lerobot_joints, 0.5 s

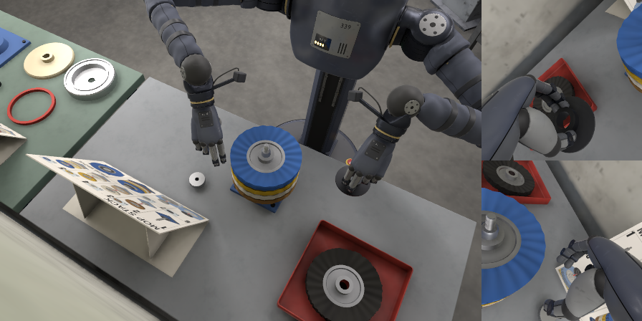R joints 103 52 -102 110 85 -50 24, 540 -144 198, -3 4 -100, 79 61 0, 58, tips 15 10 125, 24 84 125, 6 83 126, -10 40 66, -21 39 59. L joints 67 60 -55 134 60 -90 58, 457 207 211, 0 1 -100, -99 12 0, 33, tips 15 -22 124, 23 -70 125, 6 -71 125, -11 -43 56, -22 -41 51. Torso joints 667. Base. Camera 948 176 994, -44 -27 -86, -48 88 -3
{"right_j1.pos": 103.4, "right_j2.pos": 52.2, "right_j3.pos": -102.4, "right_j4.pos": 109.7, "right_j5.pos": 85.1, "right_j6.pos": -50.1, "right_j7.pos": 24.5, "right_grip.pos": 61, "right_thumb_x.pos": 15.0, "right_thumb_y.pos": 10.1, "right_thumb_z.pos": 124.7, "right_index_x.pos": 23.9, "right_index_y.pos": 83.6, "right_index_z.pos": 125.5, "right_middle_x.pos": 6.2, "right_middle_y.pos": 83.4, "right_middle_z.pos": 125.6, "right_ring_x.pos": -9.8, "right_ring_y.pos": 40.5, "right_ring_z.pos": 65.8, "right_little_x.pos": -21.0, "right_little_y.pos": 39.2, "right_little_z.pos": 59.4, "left_j1.pos": 67.3, "left_j2.pos": 60.4, "left_j3.pos": -55.2, "left_j4.pos": 133.9, "left_j5.pos": 59.5, "left_j6.pos": -90.0, "left_j7.pos": 58.0, "left_grip.pos": 34, "left_thumb_x.pos": 15.0, "left_thumb_y.pos": -22.4, "left_thumb_z.pos": 124.2, "left_index_x.pos": 23.2, "left_index_y.pos": -69.9, "left_index_z.pos": 125.2, "left_middle_x.pos": 6.1, "left_middle_y.pos": -71.0, "left_middle_z.pos": 125.1, "left_ring_x.pos": -10.5, "left_ring_y.pos": -43.1, "left_ring_z.pos": 55.6, "left_little_x.pos": -22.0, "left_little_y.pos": -41.4, "left_little_z.pos": 51.0, "t1.pos": 666.7, "forward.pos": 0.0, "left.pos": 0.0, "turn_left.pos": 0.0}

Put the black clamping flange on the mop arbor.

{"right_j1.pos": 96.8, "right_j2.pos": 55.3, "right_j3.pos": -104.2, "right_j4.pos": 101.1, "right_j5.pos": 91.4, "right_j6.pos": -43.8, "right_j7.pos": 3.3, "right_grip.pos": 61, "right_thumb_x.pos": 15.1, "right_thumb_y.pos": 9.7, "right_thumb_z.pos": 124.7, "right_index_x.pos": 24.0, "right_index_y.pos": 83.2, "right_index_z.pos": 125.5, "right_middle_x.pos": 6.1, "right_middle_y.pos": 82.8, "right_middle_z.pos": 125.5, "right_ring_x.pos": -9.9, "right_ring_y.pos": 40.5, "right_ring_z.pos": 65.5, "right_little_x.pos": -20.9, "right_little_y.pos": 39.1, "right_little_z.pos": 59.3, "left_j1.pos": 75.3, "left_j2.pos": 37.9, "left_j3.pos": -59.5, "left_j4.pos": 126.8, "left_j5.pos": 59.1, "left_j6.pos": -96.8, "left_j7.pos": 58.2, "left_grip.pos": 19, "left_thumb_x.pos": 17.7, "left_thumb_y.pos": -55.2, "left_thumb_z.pos": 112.3, "left_index_x.pos": 21.6, "left_index_y.pos": -53.8, "left_index_z.pos": 121.0, "left_middle_x.pos": 5.5, "left_middle_y.pos": -54.6, "left_middle_z.pos": 118.9, "left_ring_x.pos": -10.3, "left_ring_y.pos": -42.6, "left_ring_z.pos": 55.6, "left_little_x.pos": -21.6, "left_little_y.pos": -41.4, "left_little_z.pos": 50.9, "t1.pos": 667.6, "forward.pos": 0.0, "left.pos": 0.1, "turn_left.pos": 0.0}
